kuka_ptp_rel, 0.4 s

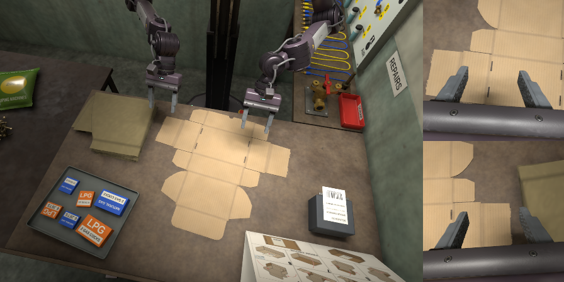R joints -1 23 -27 114 1 -76 39, 503 -157 178, 54 -6 -84, -11 -99 0, 70. L joints 14 33 -25 106 -50 -61 78, 538 171 177, 54 -6 -84, -11 -99 0, 69. Torso joints 917. Base. Camera 989 62 857, -48 -4 -87, -13 99 3

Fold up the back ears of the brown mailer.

R: PTP_REL {A1 -0.41, A2 -0.03, A3 0.43, A4 0.26, A5 -0.16, A6 0.15, A7 -0.12}
L: PTP_REL {A1 -0.02, A2 -0.09, A3 -0.13, A4 0.25, A5 0.00, A6 -0.33, A7 0.11}
SET_base({forward 16.4, left 75.0, turn_left -1.91})
